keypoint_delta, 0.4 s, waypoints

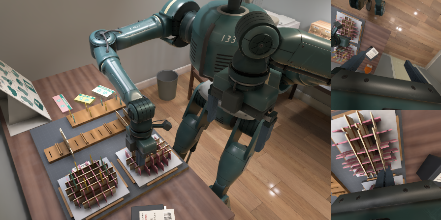R -79 690 568, -6 100 -5, 56 0 -83, 2. L 146 389 404, 0 100 0, 69 0 -73, 110. Base. Camera 771, 0 64 77, 100 0 0

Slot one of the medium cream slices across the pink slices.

R500506500503500496497500504 L500500501 B500500500
